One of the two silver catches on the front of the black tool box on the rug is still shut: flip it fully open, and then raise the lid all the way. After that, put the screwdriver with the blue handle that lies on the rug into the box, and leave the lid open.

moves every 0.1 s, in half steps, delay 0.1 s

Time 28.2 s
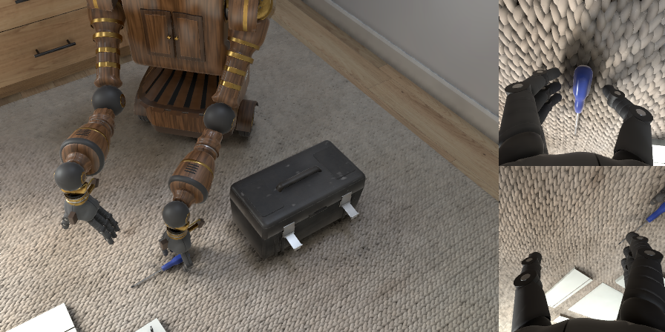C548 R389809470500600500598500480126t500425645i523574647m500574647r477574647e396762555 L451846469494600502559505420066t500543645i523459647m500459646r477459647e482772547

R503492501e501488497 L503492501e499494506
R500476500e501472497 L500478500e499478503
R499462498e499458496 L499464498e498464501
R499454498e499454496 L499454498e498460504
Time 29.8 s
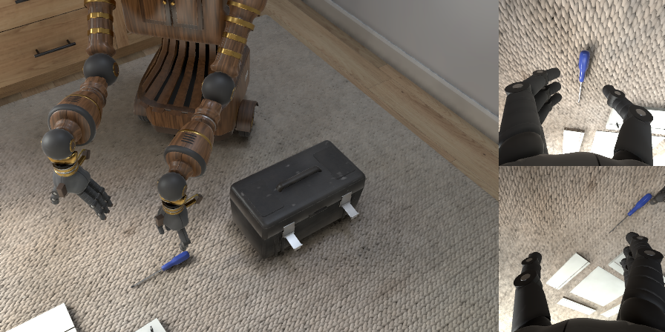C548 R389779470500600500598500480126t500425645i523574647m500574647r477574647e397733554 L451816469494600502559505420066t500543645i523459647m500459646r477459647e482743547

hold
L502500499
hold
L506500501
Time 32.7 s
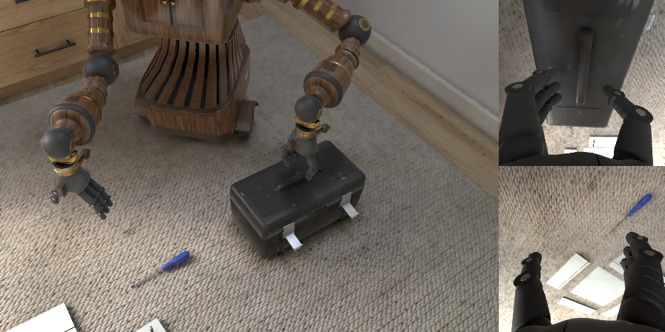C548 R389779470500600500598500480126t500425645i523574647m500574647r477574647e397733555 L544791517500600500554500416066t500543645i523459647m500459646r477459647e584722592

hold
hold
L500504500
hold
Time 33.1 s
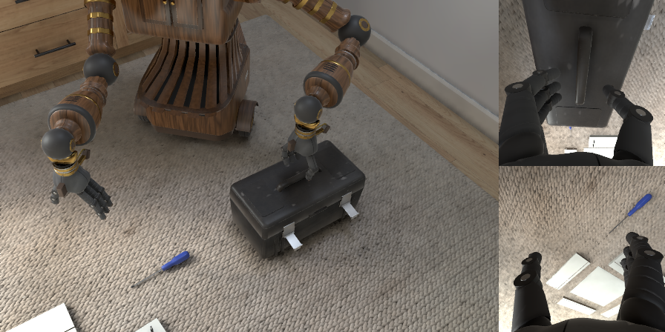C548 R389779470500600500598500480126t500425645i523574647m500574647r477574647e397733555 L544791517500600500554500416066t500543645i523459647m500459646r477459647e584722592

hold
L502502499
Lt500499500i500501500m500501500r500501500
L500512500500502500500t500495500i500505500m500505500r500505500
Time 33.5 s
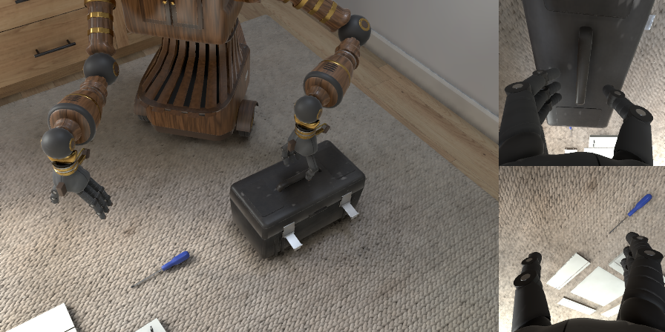C548 R389779470500600500598500480126t500425645i523574647m500574647r477574647e397733555 L544791517500600500554500416066t500543645i523459647m500459646r477459647e584721592

L499528498
L501536497500502500500t500495500i500505500m500505500r500505500
L501538497t500495500i500505500m500505500r500505500
R498502501 L499536498t500495500i500505500m500505500r500506500
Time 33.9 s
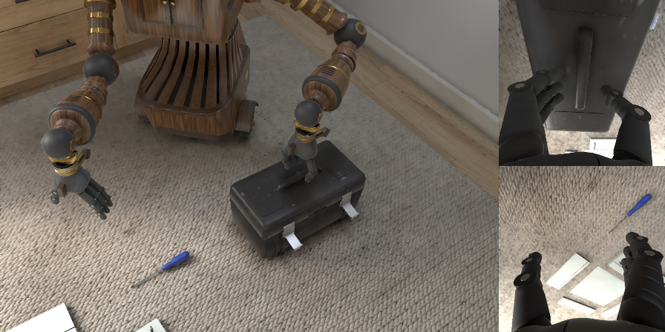C548 R389779469500600500598500480126t500425645i523574647m500574647r477574647e397733555 L545796517500600500553500415058t500539645i523463647m500464646r477464647e581726594

L499534498t500495500i500505500m500505500r500506500
L499524498t500495500i500505500m500505500r500506500
Lt500495500i500505500m500505500r500506500
Lt500495500i500505500m500505500r500506500
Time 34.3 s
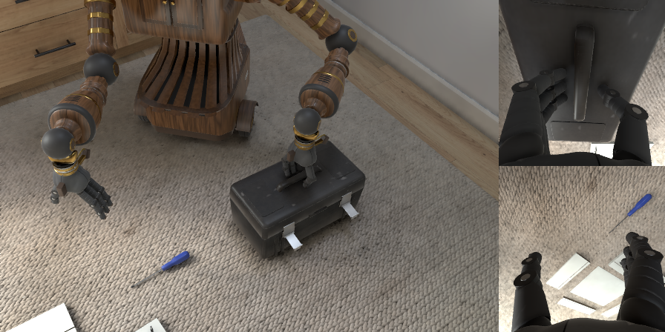C548 R389779470500600500598500480126t500425645i523574647m500574647r477574647e397733555 L544802517500600500553501415047t500534645i523469647m500469647r477470647e576733595

Lt500495500i500505500m500505500r500506500
L501506502t500495500i500505500m500505500r500506500
L500506500t500495500i500505500m500505500r500506500
R499504498 L500506500t500495500i500505500m500505500r500506500
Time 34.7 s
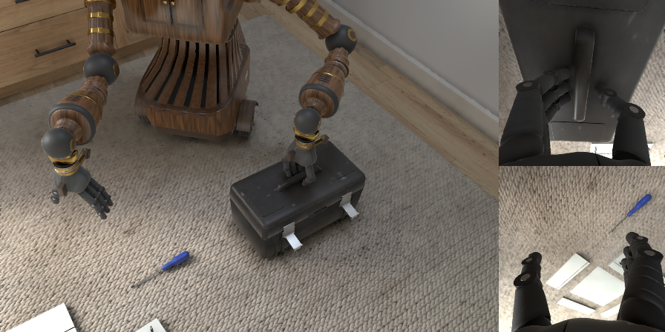C548 R390779470500600500598500480126t500425645i523574647m500574647r477574647e397733555 L545802517500600500553500415036t500529645i523474647m500475647r477476647e576733596

R499502498 L499506498t500495500i500505500m500505500r500506500
Lt500495500i500505500m500505500r500505500
R499502498 Lt500495500i500505500m500505500r500505500
Lt500495500i500505500m500501500r500501500
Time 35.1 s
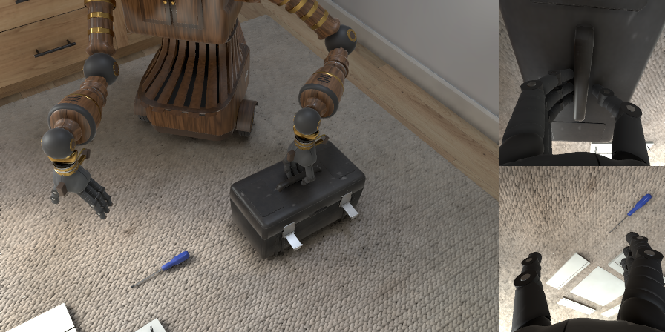C548 R389779470500600500598500480126t500425645i523574647m500574647r477574647e397733555 L545802517500600500553500415026t500524645i523480647m500480647r477481647e576733596

R500502500 L499506498t500495500i500501500m500499500
L499506498t500495500r500499500
R503502501 L500506500t500495500
Lt500495500
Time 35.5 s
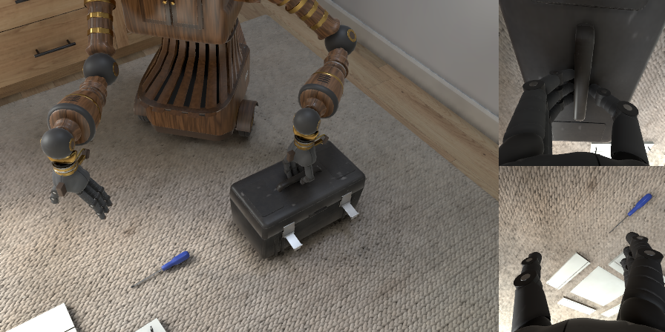C548 R389779470500600500598500480126t500425645i523574647m500574647r477574647e396733555 L544802517500600500553500415021t500519645i523481647m500480647r477481647e576733595

Lt500495498i500504499m500504499r500504499
Lt500486494i500510497m500509497r500510497
R499502498 L500506500t500477488i500515494m500514495r500515494
Lt500476487i500515494m500514495r500515494
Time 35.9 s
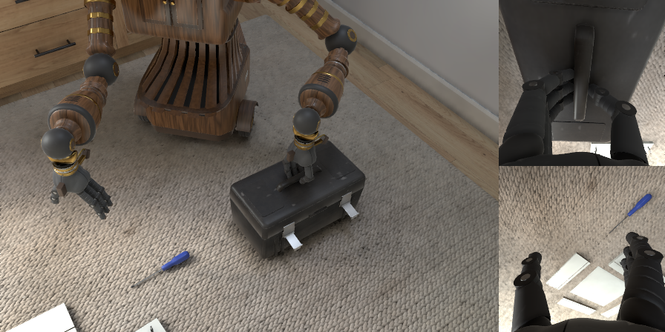C548 R389779470500600500598500480126t500425645i523574647m500574647r477574647e397733555 L544802517500600500553500415018t500517645i523481647m500481647r477482647e576733595

R502502499 L500504500t500476488i500515495
R503502498 L509504496500496500500
L524504489500492500500
L539504479499488498500
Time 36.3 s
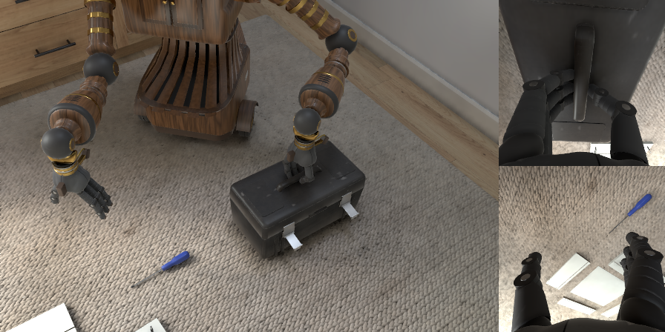C548 R389779470500600500598500480126t500425645i523574647m500574647r477574647e397733555 L545802517499600500554501416016t500516644i523482646m500482646r477482646e576732595

R500502500 L546504475499484498500
L548504475500484500500
L550504474500484500500
L547504476499484498500r500517494
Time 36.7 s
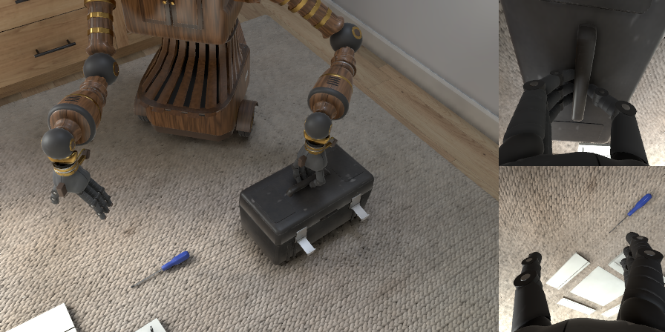C548 R389779469500600500598500480126t500425645i523574647m500574647r477574647e397733555 L553802512499600500562501421016t500515644i523482646m500482646r477481646e579728592

L538504482499486498500
L527504487
L513504491499496498500
L504504495
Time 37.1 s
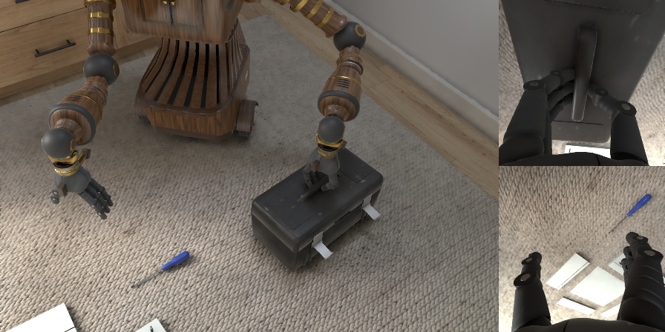C548 R389779470500600500598500480126t500425645i523574647m500574647r477574647e397733555 L561802509499600500568501427016t500515644i523483646m500482646r477481646e581726590

hold
L500504500500500500500
hold
hold
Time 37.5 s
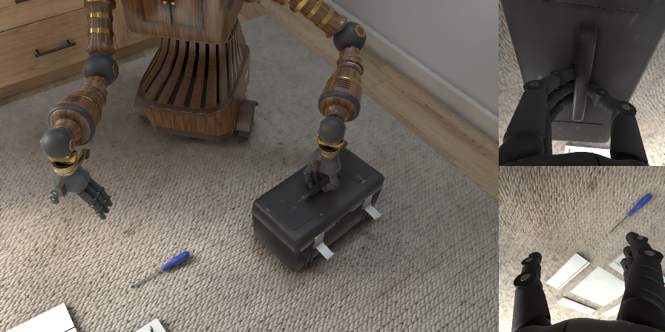C548 R389779470500600500598500480126t500425645i523574647m500574647r477574647e396733555 L561802509500600500568501426016t500516644i523483646m500482646r477482646e581726589

hold
hold
L500504500500500500500
hold
hold
L499504498
L500502500500500500500
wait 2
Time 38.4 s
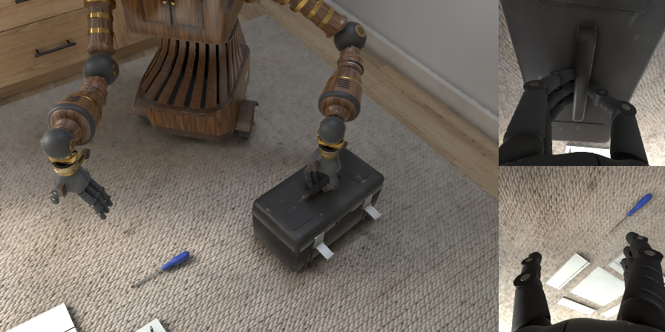C548 R389779470500600500598500480126t500425645i523574647m500574647r477574647e397733555 L561802509499600500567501426016t500516644i523483646m500482646r477482646e581726589

hold
Lt500482492i500511497m500510497r500512496
Lt500494498i500504499m500504499r500504499
Lt500501500i500499500m500499500r500499500
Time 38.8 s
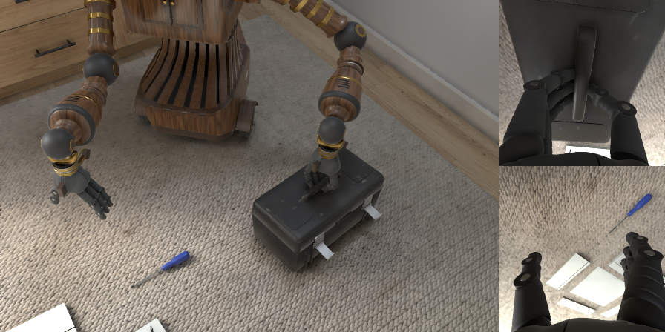C548 R389779470500600500598500480126t500425645i523574647m500574647r477574647e397733555 L561802509500600501567501426017t500516644i523483647m500482646r477482646e581726589

L499504498t500502500i500498500m500498500r500498500
L500504500t500502500i500497500m500496500r500497500
Lt500504500i500496500m500496500r500496500
Lt500515500i500488500m500488500r500488500
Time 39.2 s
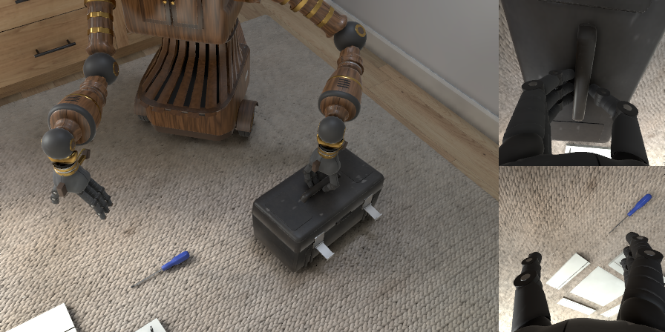C548 R389779470500600500598500480126t500425645i523574647m500574647r477574647e397732555 L561802509500600500567501426022t500519645i523480647m500479647r477479647e581726589

Lt500526499i500481500m500481500r500481500
Lt500537498i500474500m500476500r500476500
Lt500537496i500472499m500477500r500473499
R497502502 L499504498t500517500i500472497m500478499r500473498
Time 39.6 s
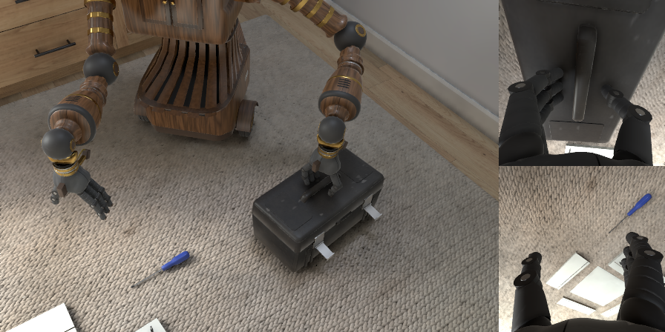C548 R389779469500600500598500480126t500425645i523574647m500574647r477574647e397732554 L561802509500600501567501426070t500546644i523459647m500458647r477459647e581726589

Lt500503501i500482497m500483498r500485498
Li500499500r500501500
Lt500496501i500507501m500502500r500507501
Li500509502m500507501r500507501
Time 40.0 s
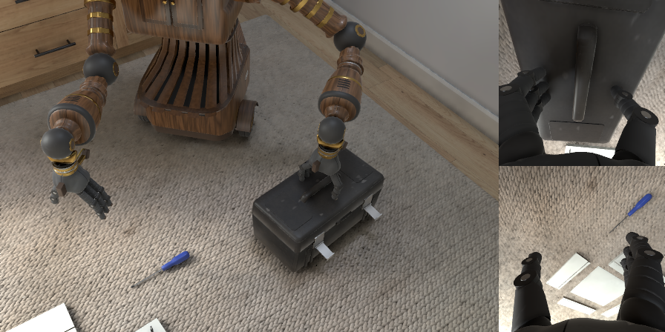C548 R389779470500600500598500480126t500425645i523574647m500574647r477574647e396733555 L561802509500600501567501426098t500555645i523441645m500440645r477443646e581726589

Lm500508501
hold
L502502496500498500500
L504500495499496498500t500501500i500501500m500502500r500502500
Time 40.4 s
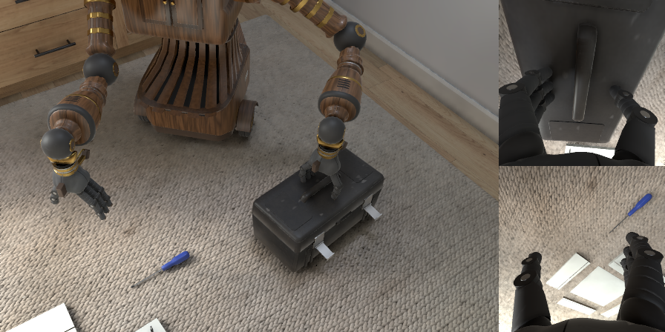C548 R389779469500600500598500480126t500425645i523574647m500574647r477574647e396733555 L561802509500600501568501426090t500554645i523448647m500447646r477447646e581726589

R500502500 L501486497t500493501i500505500m500505500r500505500
L498472497500498500500t500499500i500500499m500500501r500500501
L503462491501492502500i500499500m500499500r500499500
L506460484502486503500m500498500r500498500
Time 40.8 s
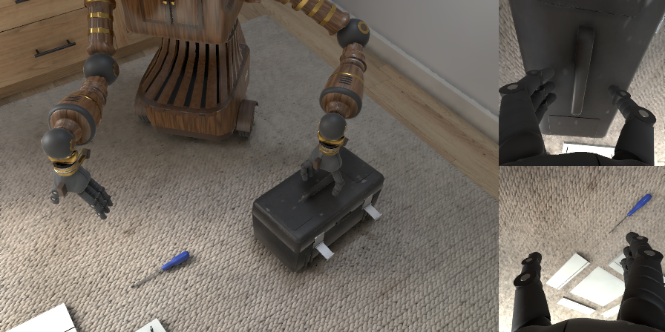C548 R389779470500600500598500480126t500425645i523574647m500574647r477574647e397733555 L561797508500600500570500428085t500552645i523450646m500449647r477449647e583723589

L513470472503472505500
R500502500 L520484461504458507500
L522490454506452508500
R502502499 L527490454504448507500
